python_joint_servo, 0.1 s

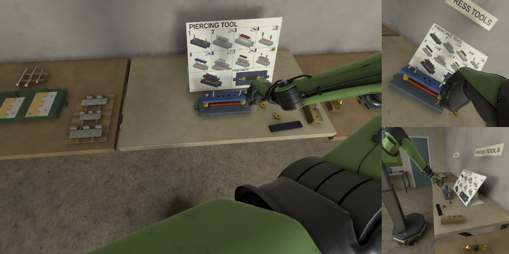R joints -49 105 116 -36 122, 447 -416 161, 15 4 -99, 94 -32 13, 5, tips 15 36 124, 24 58 126, 7 54 126, -10 41 62. Torso joints 826. Base. Camera 112 -26 716, 48 -19 -86, -37 -93 0
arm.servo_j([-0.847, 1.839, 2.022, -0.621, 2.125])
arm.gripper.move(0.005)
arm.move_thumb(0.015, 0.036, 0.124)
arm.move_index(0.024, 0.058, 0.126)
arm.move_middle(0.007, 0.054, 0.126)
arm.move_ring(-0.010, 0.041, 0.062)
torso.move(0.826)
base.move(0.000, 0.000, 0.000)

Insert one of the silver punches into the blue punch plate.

arm.servo_j([-0.909, 2.098, 1.869, -0.399, 2.273])
arm.gripper.move(0.000)
arm.move_thumb(0.015, 0.040, 0.123)
arm.move_index(0.023, 0.055, 0.125)
arm.move_middle(0.007, 0.053, 0.125)
arm.move_ring(-0.010, 0.041, 0.063)
